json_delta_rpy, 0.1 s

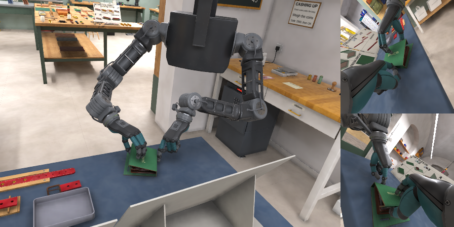R 616 -140 919, 18 36 -92, 31 86 40, 40, tips 18 23 124, 21 77 125, 4 78 126, -13 78 122. L 541 -13 891, 11 17 -98, -86 51 -1, 0, tips 33 -78 94, 30 -111 121, 5 -40 64, -10 -38 59. Base. Camera 1342 63 1471, -89 -12 -45, -18 98 11

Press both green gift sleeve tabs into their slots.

{"right": {"position": {"x": 1.2, "y": -3.2, "z": 2.0}, "rotation": {"roll": -0.6, "pitch": -0.1, "yaw": -0.1}, "grip": 0.26, "thumb": {"thumb_x": -0.8, "thumb_y": -1.5, "thumb_z": 0.5}}, "left": {"position": {"x": 0.2, "y": 1.3, "z": 0.3}}}
